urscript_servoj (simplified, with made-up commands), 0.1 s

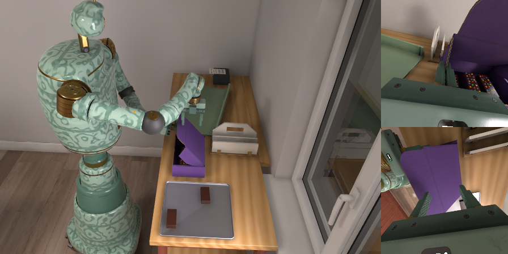R joints 81 11 -74 78 120 -125 17, 497 -29 236, -1 0 -100, 100 1 -1, 70. L joints 15 21 -61 107 -32 -75 98, 463 76 114, 98 -1 -22, -2 -100 -3, 2. Torso joints 436. Base. Camera 496 -1279 1129, 0 81 -59, 100 3 4
right: servoj([1.4153, 0.1881, -1.2922, 1.3553, 2.0870, -2.1872, 0.3043])
right: rq_move(93)
left: servoj([0.2674, 0.3663, -1.0648, 1.8674, -0.5571, -1.3136, 1.7174])
left: rq_move(250)
set_torso([0.436])
set_base([0.000, 0.000, 0.0000])

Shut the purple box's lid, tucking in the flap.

right: servoj([1.3719, 0.2276, -1.3023, 1.4424, 2.0495, -2.1550, 0.3274])
left: servoj([0.2669, 0.3631, -1.0647, 1.8620, -0.5661, -1.3171, 1.7229])
left: rq_move(255)
